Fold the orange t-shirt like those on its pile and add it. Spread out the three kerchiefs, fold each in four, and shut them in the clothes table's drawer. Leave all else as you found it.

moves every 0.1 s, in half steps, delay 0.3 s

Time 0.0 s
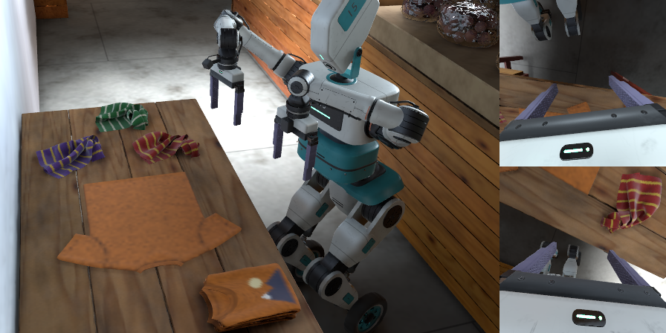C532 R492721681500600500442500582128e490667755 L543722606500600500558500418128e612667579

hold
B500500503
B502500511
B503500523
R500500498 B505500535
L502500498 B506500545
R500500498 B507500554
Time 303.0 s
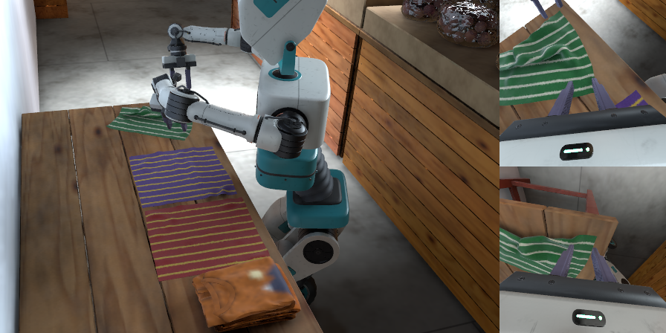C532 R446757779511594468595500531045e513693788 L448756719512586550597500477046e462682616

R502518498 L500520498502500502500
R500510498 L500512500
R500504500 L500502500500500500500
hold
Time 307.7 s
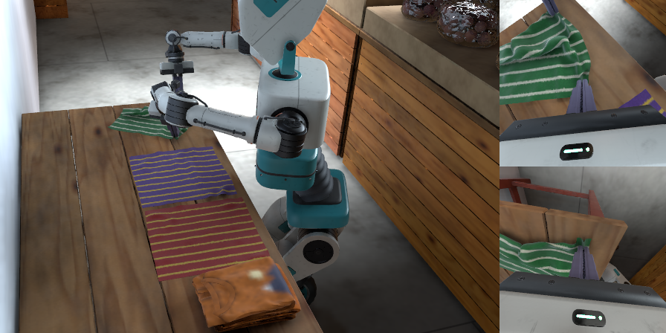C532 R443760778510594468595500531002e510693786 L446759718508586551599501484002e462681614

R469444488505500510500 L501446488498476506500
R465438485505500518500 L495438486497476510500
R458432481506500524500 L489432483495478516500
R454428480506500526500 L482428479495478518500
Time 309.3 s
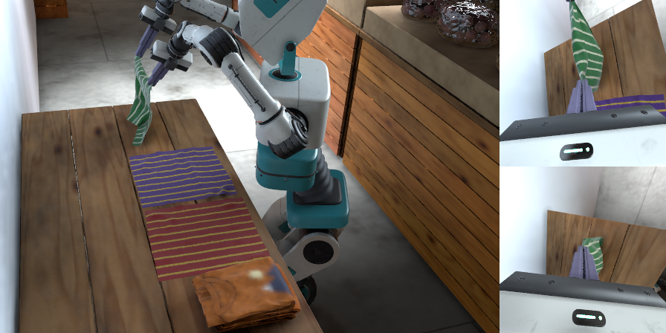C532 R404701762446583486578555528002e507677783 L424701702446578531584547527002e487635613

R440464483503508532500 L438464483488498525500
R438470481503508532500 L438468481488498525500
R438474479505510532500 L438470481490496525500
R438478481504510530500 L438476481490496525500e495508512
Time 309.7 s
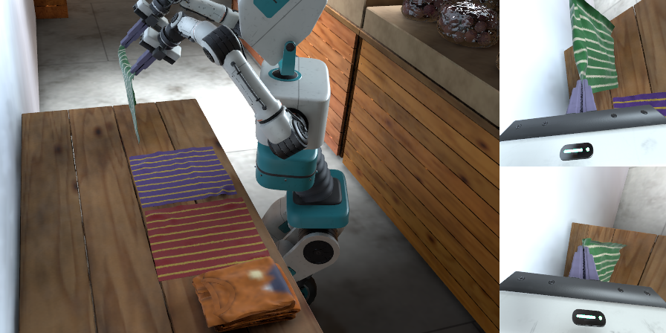C532 R391691758427568493564572526002e505677782 L410691698432570523574563523002e489635616

R442480482504510528500 L442482482490498523500e484514505
R463490489502506520500 L463490489493498515500e488512501
L488496495
hold
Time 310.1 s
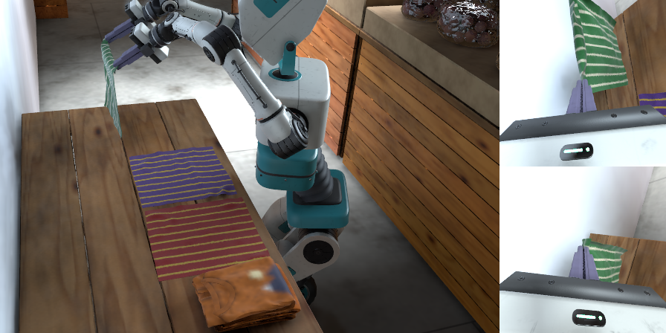C532 R377686754414551500549584524002e501678779 L397686694421559517561577519002e487636618

hold
hold
R500500500
L500502500
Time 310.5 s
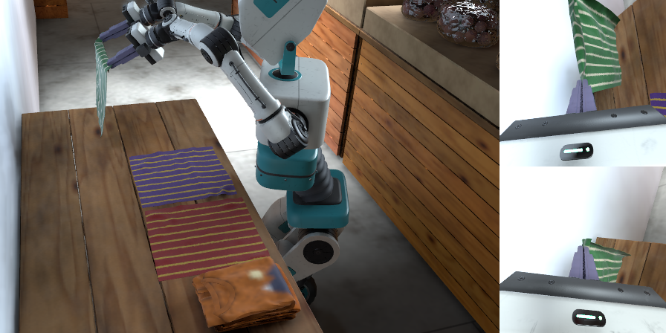C532 R376686753412547501546585524002e501679779 L396685694419557515559579518002e487637618

hold
L500502498
hold
hold
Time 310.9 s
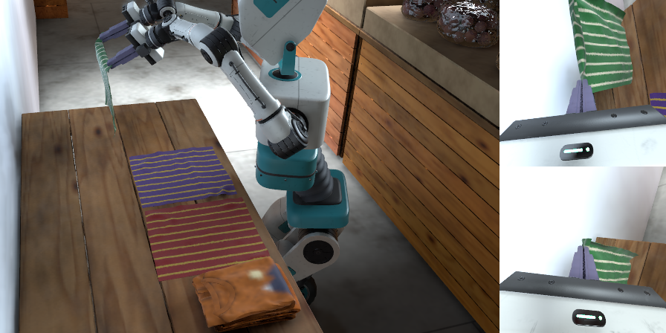C532 R376686753412547501546585524002e501679779 L395686694419557515559579518002e487637618

hold
hold
hold
hold
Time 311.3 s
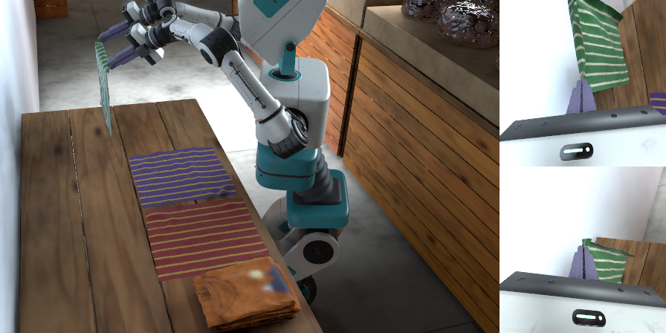C532 R376686753412547501546585524002e501679779 L396686693419557516559579518002e487637618

hold
hold
hold
hold
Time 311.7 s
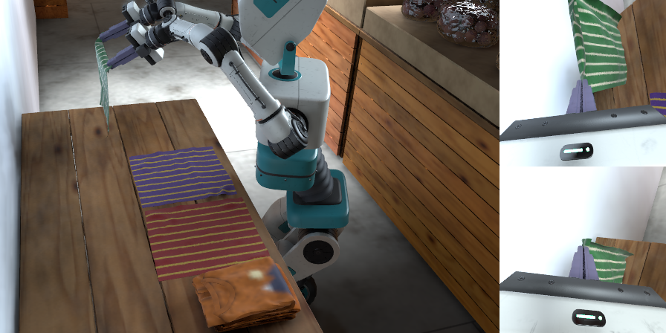C532 R376686753412547501546585524002e501679779 L396686693419557516559579518002e487637618

hold
hold
hold
hold
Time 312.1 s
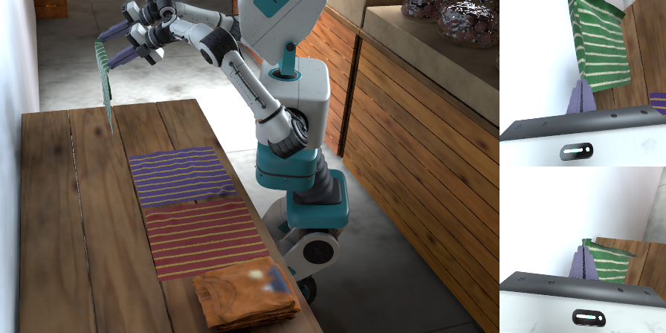C532 R376686753412547501546585524002e501679779 L396686693419557516559579518002e487637618

hold
hold
hold
hold
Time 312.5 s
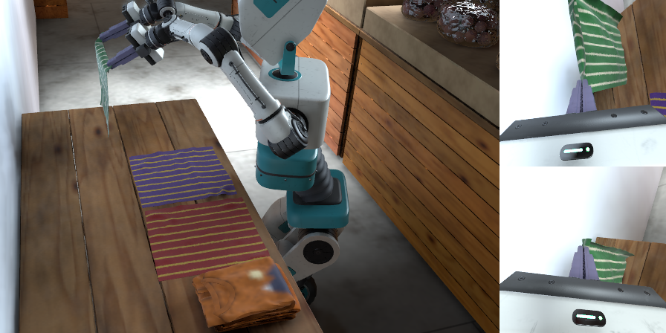C532 R376686753412548501546585524002e501679779 L396686693419557516559579518002e487637618

hold
hold
hold
hold
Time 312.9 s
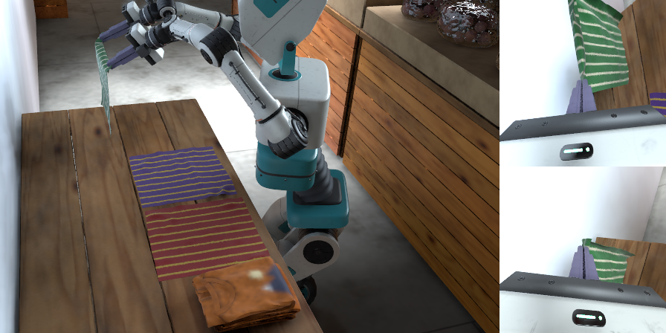C532 R376686753412548501546585524002e501679779 L396686693419557516559579518002e487637618

hold
hold
hold
hold
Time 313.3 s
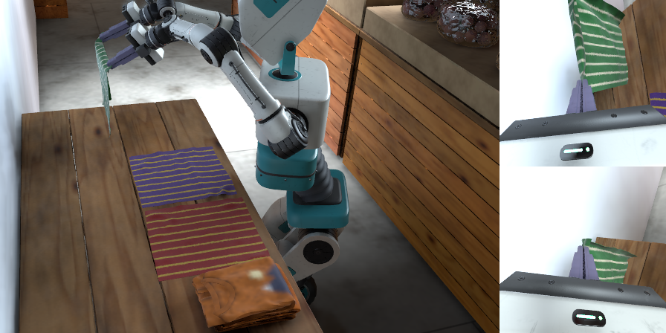C532 R376686753412548501546585524002e501679779 L396686693419557516559579518002e487637618

hold
hold
R500526500502500496500 L502524500502500500500e490508495
R502550500502500494500 L502548502504500498500e477518490
R504560500502500494500 L502558502504500496500
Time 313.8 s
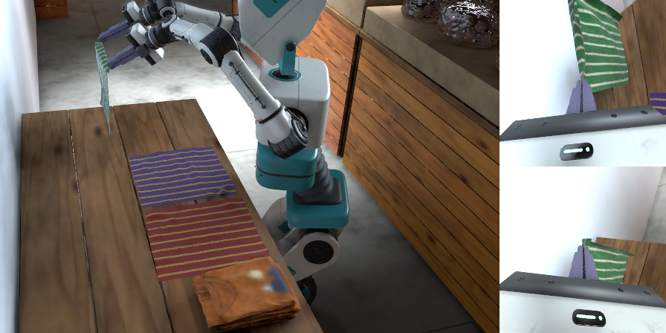C532 R376686753412548501546585524002e501679779 L396686693419557516559579518002e487637618

R508556503501500492500 L508556503504500496500
R520554504499498486500 L521554506505502492500
R531552508498494480500 L531554510507502485500
R543552513498492476500 L543552515507502483500
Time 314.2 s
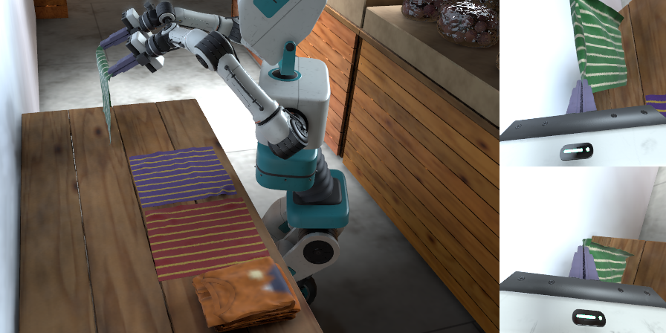C532 R376694753414551501549583525002e501681780 L396694694420558517560577520002e483640617

R554550518498494476500 L552550518507502483500
R556550518496494476500 L556550518507502483500
R552550518496494476500 L553550516509502483500
R550550518496494476500 L549550516509502483500
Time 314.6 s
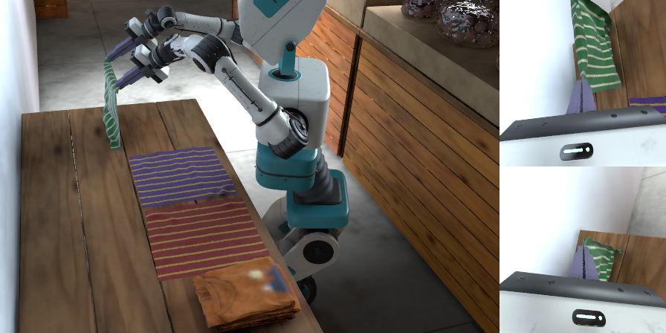C532 R384707755423563498561575527002e505684783 L404707696427565521568570523002e481642616

R549550514496494476500 L547550516509504483500
R549550516496496476500 L549550516509504483500
R549548516498496476500 L549550516509502481500e492508499
R549548516496496476500 L549548516509502481500
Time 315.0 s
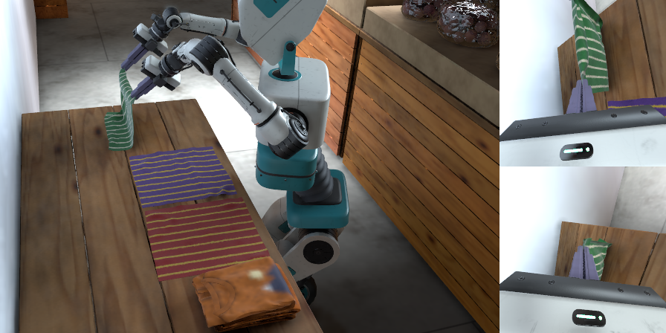C532 R396718759435576493571564528002e510686786 L415718700435572526576559526002e479643615

R549548516496496476500 L549548516509502483500
R549550516496494476500 L549550516511502483500
R549550516496494474500 L549550516511502483500
R551550516496496474500 L549550516509502481500
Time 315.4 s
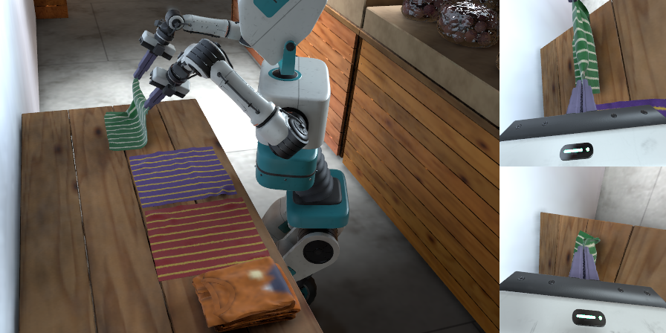C532 R407729763449585489581552528002e513687787 L426729704446577533584547528002e477646615

R551552516494498472500 L553552516506502479500
R554552518494498470500e498502498 L554552518506500479500
R553552516494496470500e498504498 L554554518506500479500
R551550516494496472500e494504496 L551552516506502479500
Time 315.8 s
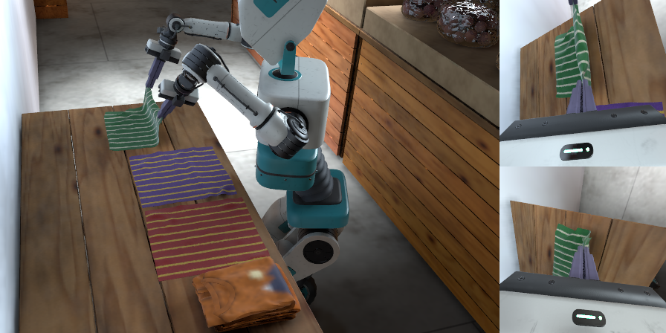C532 R418740767467593484588537530002e514689788 L437740707457581539589533530002e474650616

R549548516494498472500e486508495 L547546514506502479500
R543540515492498475500 L543540515507500481500
R539534513492498477500 L539534513505500484500
R533528511492498481500 L535530511505500486500
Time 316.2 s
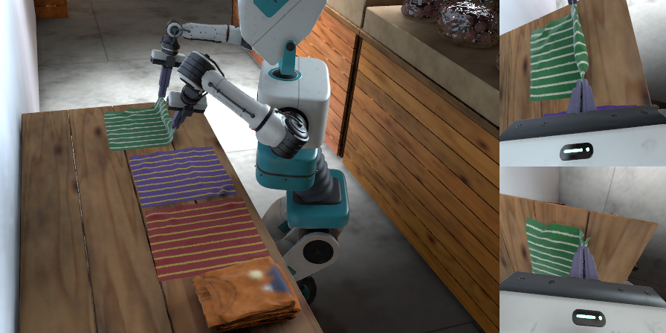C532 R429751770488597479593519531002e512690787 L448751711470585543594518531002e471657617

R529524510493500485500 L529524510503500490500
R525520508491500485500 L525520508503500492500e499510510
R523518508491500487500 L523518506503500492500
R512510505495500492500 L512512503502500494500
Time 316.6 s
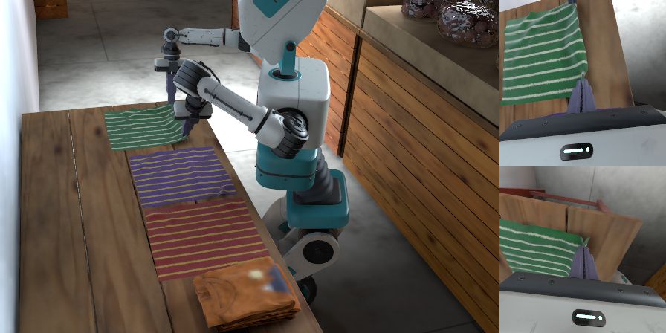C532 R437758773502596473595506531002e510692786 L456758714479586546595506531002e469661618

L504502502
hold
R500500500500500500500
hold
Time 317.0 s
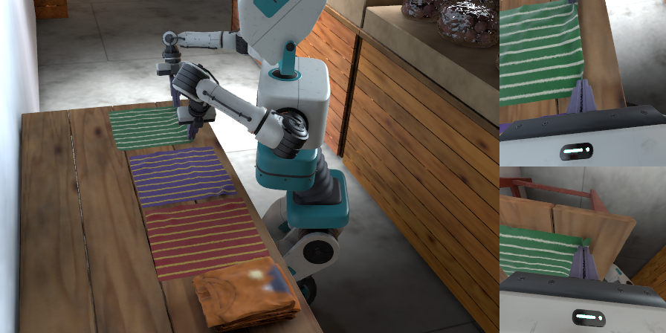C532 R441761774511594468595500531002e508694785 L460762715484586548595500531002e468663619

hold
R500508500 L500504500
R500514500498500500500 L500508498
L500508500
R500504500500500502510 L502504500498500498510
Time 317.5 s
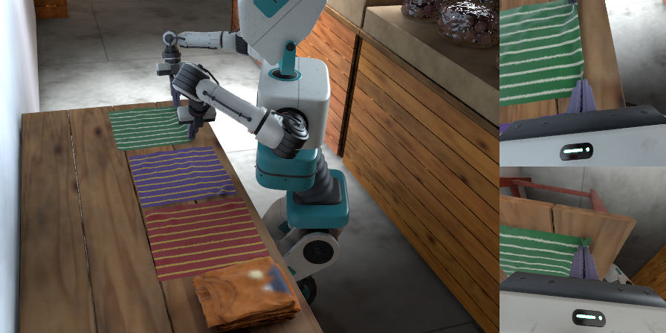C532 R441762774511594468595500531002e508694785 L460762715484586548595500531002e468663619

R498504500500500500507 L502504500498500498507
hold
hold
hold
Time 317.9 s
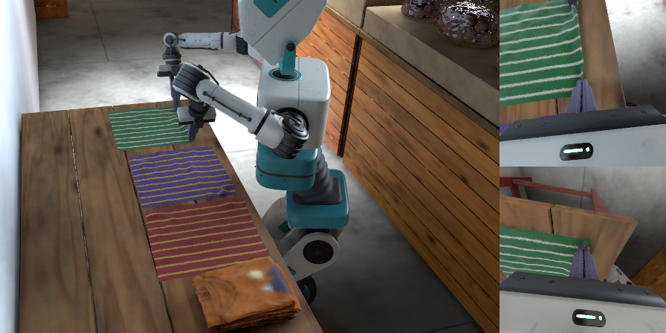C532 R441763774511594467595500531002e508694785 L461762715484587548595500531012e468664620

hold
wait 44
R502502500500500500508 L500504500500500500508
R504502502 L502504500
R506502504500500500516 L506504502500500500516
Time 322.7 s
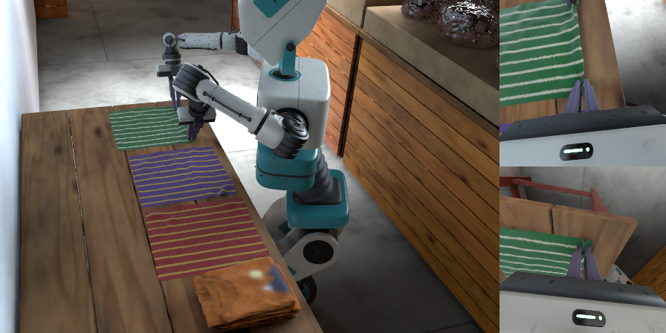C532 R441763774511594467595500531008e508695785 L461762715484587548595500531008e468664620

R508502503 L510504503
R510502503500500500524 L512504503500500500518
R510502503 L512504503
R510502503500500500508 L510504503498500498508
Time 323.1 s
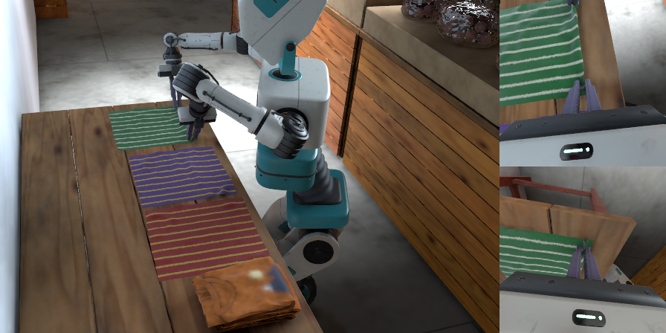C532 R442763775511594467595500531024e509694786 L462762716484586548595500531024e469663620

R508502503 L510504503
R508502503500500500508 L510504503500500500508
R510502503 L512504503
R510502503 L512504501
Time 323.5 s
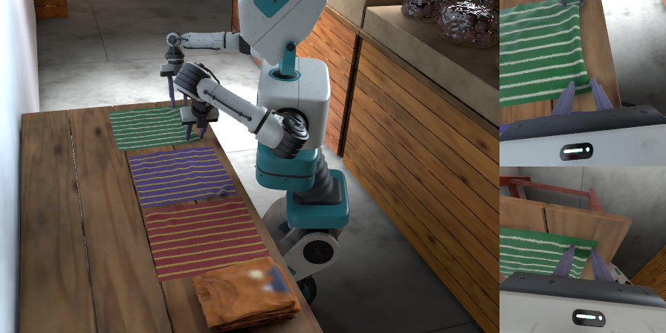C532 R444763776510594467595500531039e511694787 L463762716484587548595500531040e469663621

R508502503 L512504501
R508502501 L510504503
R506502502
hold
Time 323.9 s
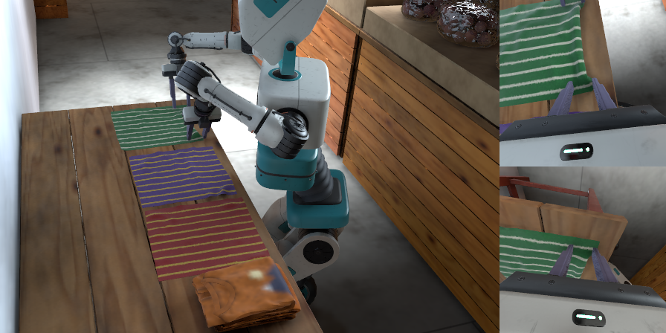C532 R446763776510594467595500531047e514694788 L466762717484586548595500532048e470662622

L502504500
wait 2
R500486500 L502488498
R498468502 L504472496498502498500
R498454500 L504458494
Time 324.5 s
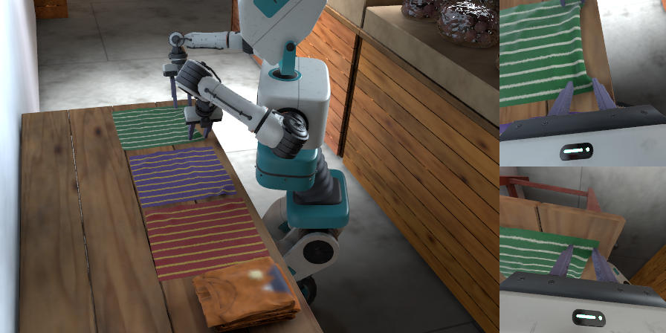C532 R447763776510594467595500531047e514694788 L466762717484586548595500532048e470662623

R498454498502498500500 L503456490496500500500
R493452487508498501500 L500454472492500499500
R484450471510500503500 L492452452490500497500
R476446456512500503500 L483446431488500495500
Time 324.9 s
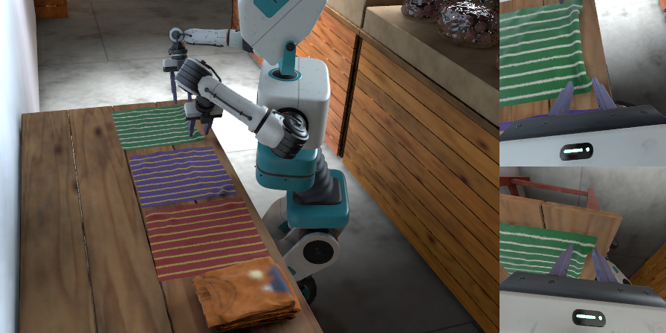C532 R447756776510594467595500531047e514692788 L467756716485587547595500531048e470659619

R474450448510500503500 L482450423488500495500
R481470463506500502500 L488468449
L497490482
hold
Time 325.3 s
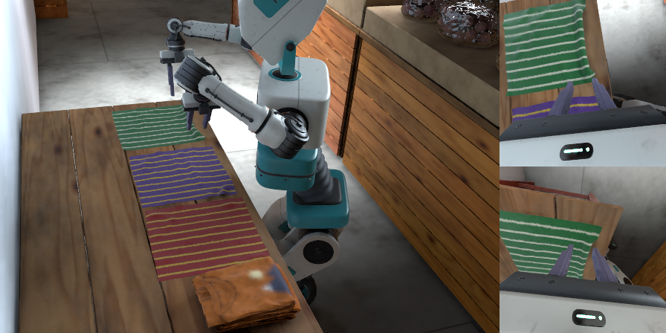C532 R443744769508597475595500532047e511688787 L465744704487591540595500531048e470654606

L500502500
R494502500500500502500 L492504501
R460518501504500502500e471494482 L457518511502500502500
R426534504506500502500 L422534522506500502500
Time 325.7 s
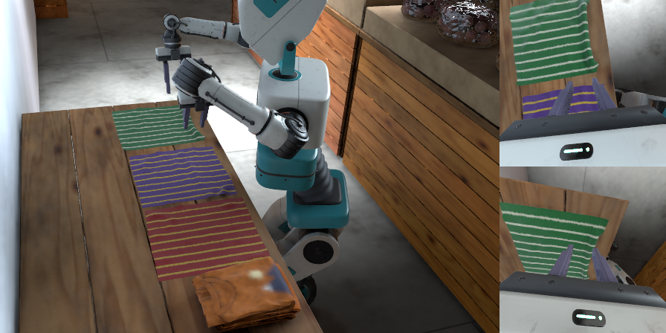C532 R442742766508597477595500531047e510688786 L464742700487591538595500531048e470653604

R416540505508500503500 L412542523508500501500e476550506
R428542504508500503500 L423538520508500503500
R446536504508500503500 L445532514508500503500
R462534503508500503500 L461532509508498503500
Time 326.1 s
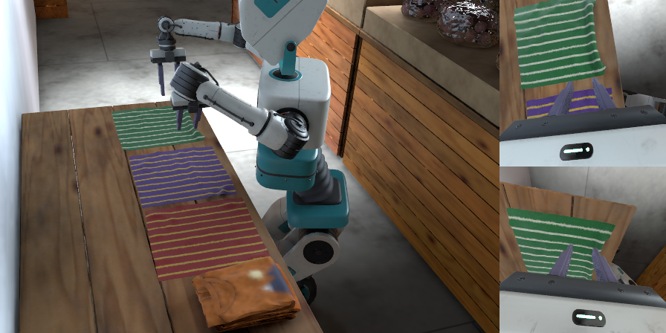C532 R433746767507598479595500531047e503687782 L455746702487591540595500531048e467659604

R474532502 L472530506
R482530501502498502500 L482528505502498502500
R486528501502498502500 L488526505
R490526501 L490526503502498502500
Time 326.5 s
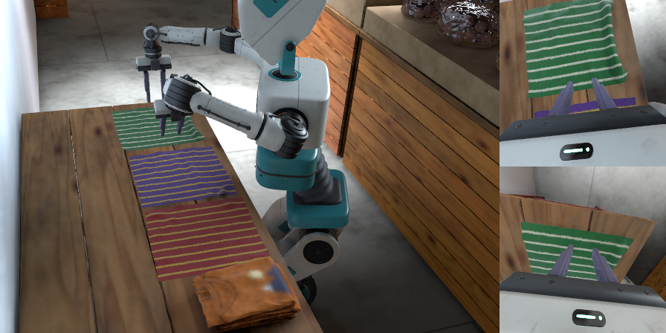C532 R420755767505599485595500532047e491690773 L441754705485588546595500531048e463669606

R492524501502498502500 L492522501
R494520500 L496518500
R498512500 L498512502
hold
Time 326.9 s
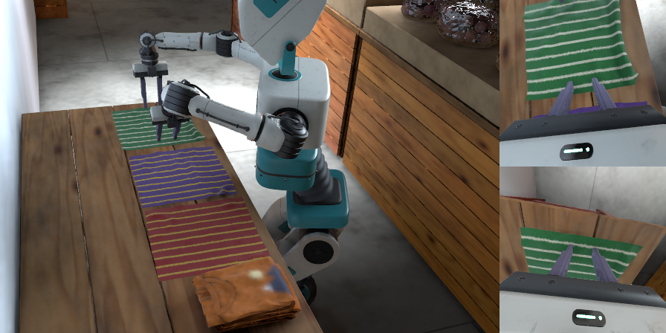C532 R418761768505599486595500533047e489692771 L439760706484587546595500532048e462672607

hold
L500498498500500500497
L500500498
R500502502 L500502500
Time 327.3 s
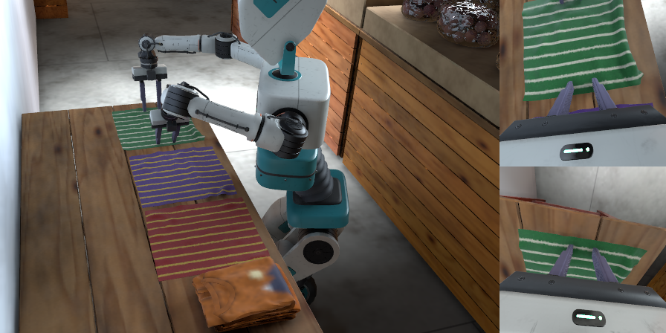C532 R417763767504599487594500533047e489693770 L438762707484587547595500532048e462673607

R500506502 L500506502
R500508502 L500506502
R498508500500500500497 L500508500
hold
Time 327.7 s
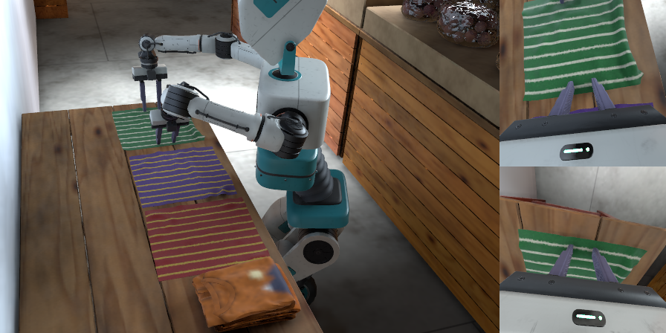C532 R417763768504599487594500533047e489693770 L438762707484587547595500532045e462674607

R500508502500500500490 L500508500500500500493
hold
R500508500500500500491 L500508500498498500492
hold
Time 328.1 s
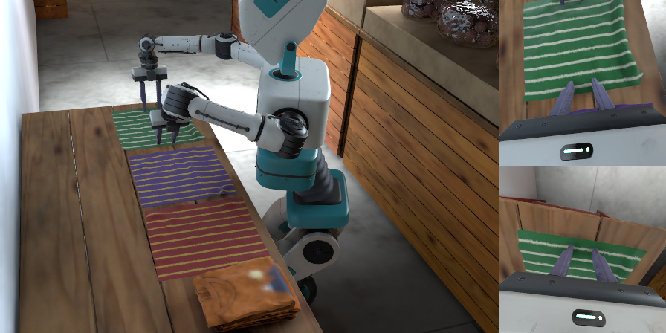C532 R417763768504599487594500533038e489693770 L438762707484587547595500532038e462674607

L500510500500500498500
hold
R500508500500500500493 L500510498498500500492
R500510500 L500510500498500500500
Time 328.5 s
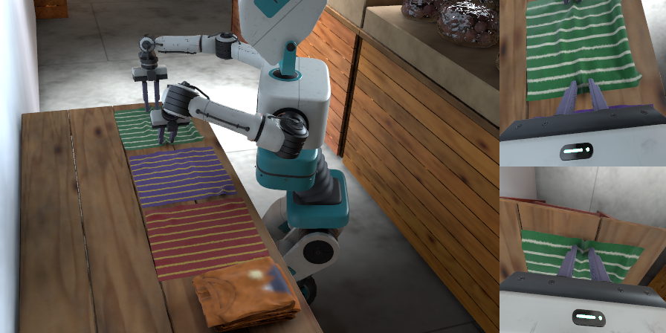C532 R417763768504599487594500533029e489693770 L438762707483586547594500533030e462674607

R500510502500500500492 L500508500498500498492
L500510498
R500508500498500500494 L500510498498500500494
hold
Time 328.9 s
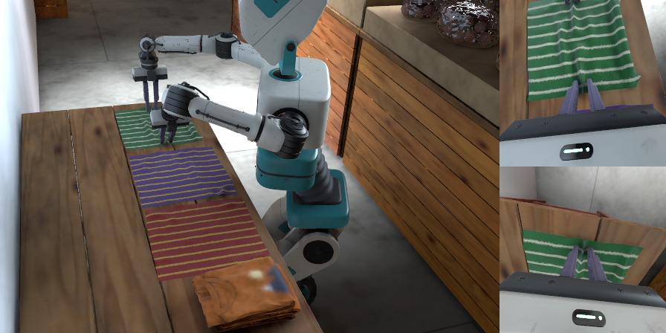C532 R417763768504599487594501533015e489693771 L438762707483586547594500533014e462673608

R498508500500500498495 L500510498498500500495
hold
hold
hold
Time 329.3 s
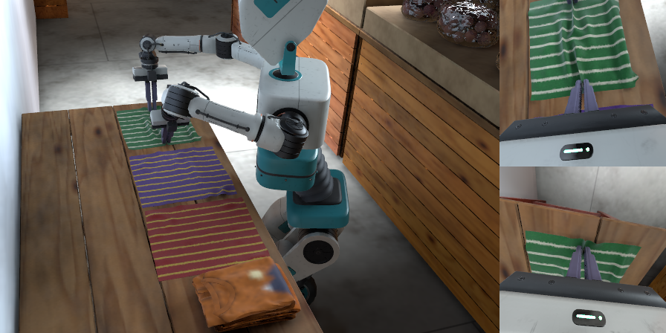C532 R417763768504599487594501533002e489693771 L438762707483586547594500533002e462673608

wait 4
R500486502500500502500 L498490496498500500500
R500462502500500506500 L498470494496502502500
R500448500501502508500 L498454498498502504500
R500450500500502506500 L500452498498500504500
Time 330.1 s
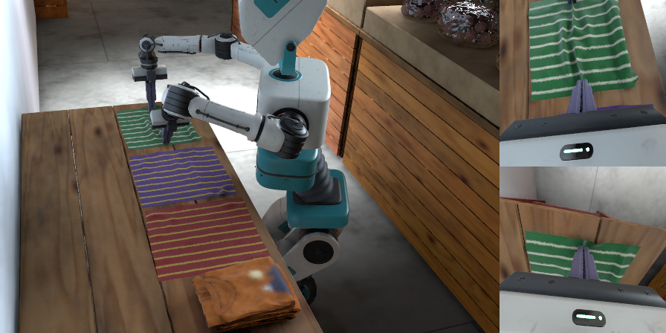C532 R417763768504599487594500533002e489693771 L438762706483587547594501533002e462673607

R498452500498500506500 L496454498498500504500
R496452502498500506500 L494454496496502506500
R496450500501502510500 L492452497495502510500
R492448497501502516500 L488450495493500513500
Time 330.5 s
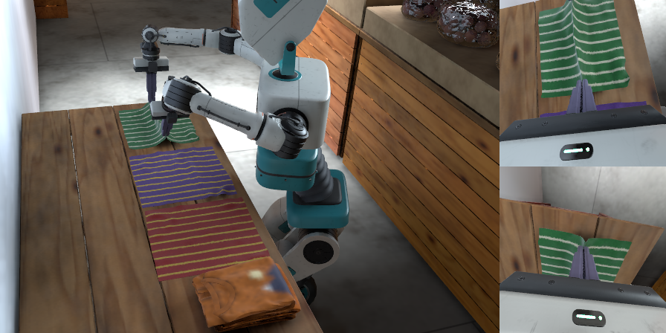C532 R417753768499599488595505532002e492690774 L438753706481587546595504532002e463669606

R488446497501502518500 L486446495493500515500
R482444495502502520500 L482444495491500517500
R475444492502502522500 L477446494491500519500
R475448492502502522500 L475448494491500519500
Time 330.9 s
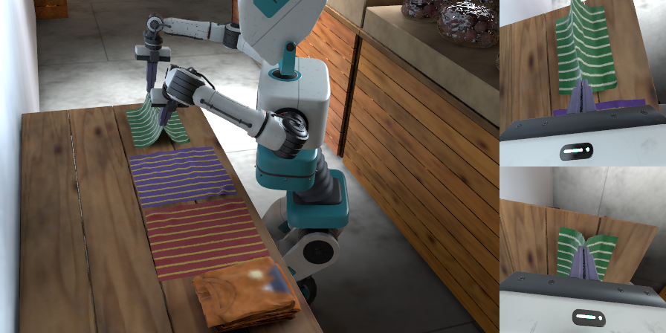C532 R415740768488599488594515531002e497685778 L435740705473587542594514531002e467660606

R471456490502502522500 L471456492491500519500
R467464489500502524500 L465462491492498521500e521470512
R459470485500502526500 L459468487492498525500e521470510
R455472486502504526500 L455472486492500525500e517478509
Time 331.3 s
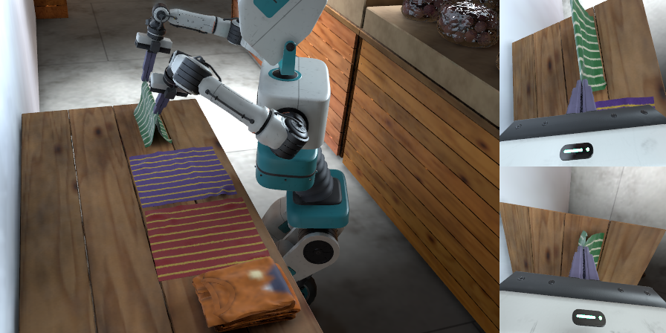C532 R409729766471595490591530530002e501682780 L430729703461585536591529529002e471653608

R455480486502504524500 L453482484494500523500e513486507
R455488486502504522500 L455490486493500519500
R461498487501504518500 L461498487495500514500
R465504489501504514500 L465502489497500512500
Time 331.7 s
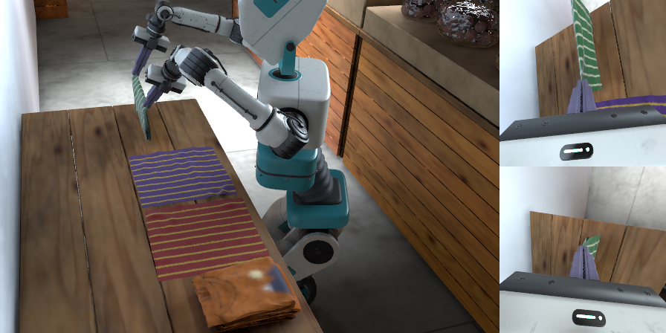C532 R401723763456589491585545528002e503682781 L421723701448579532585544528002e474648610

R469508490501504512500 L469510490497500510500
R473512490501502510500 L473512492497500508500
R483510493500500506500 L484508495498500506500
hold
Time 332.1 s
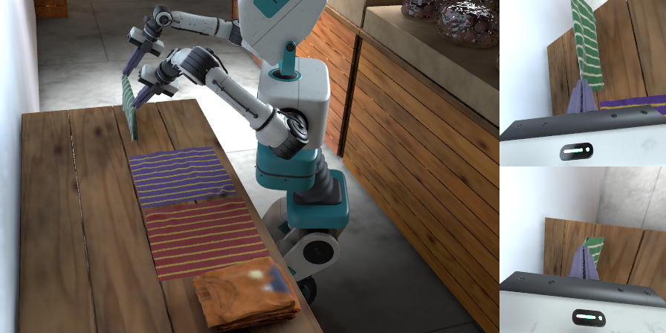C532 R392723760444583494579555526002e501684780 L412724698440574529580555526002e475648611

R500498500500500502500
hold
hold
hold
